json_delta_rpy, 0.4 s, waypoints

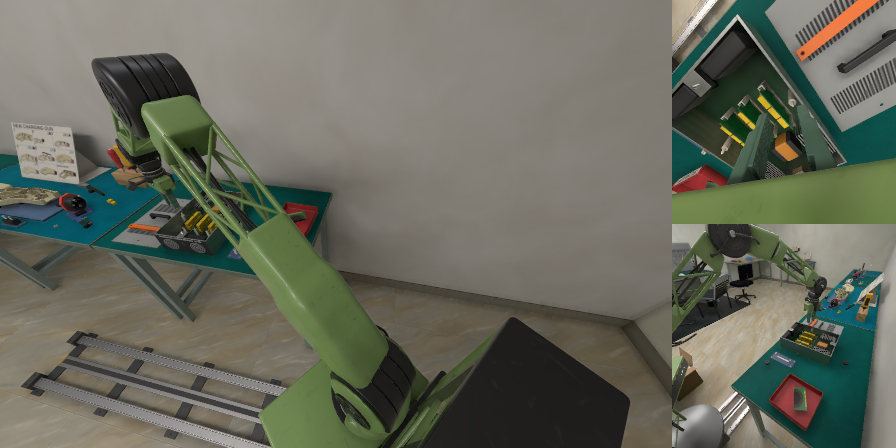R 982 196 134, 0 0 -100, 95 31 0, 34. Camera 5 142 693, 57 -47 -67, -63 -78 0

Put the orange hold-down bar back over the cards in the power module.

{"arm": {"position": {"x": 43.4, "y": 54.8, "z": -9.6}, "rotation": {"roll": 0.2, "pitch": -0.1, "yaw": 33.5}}}
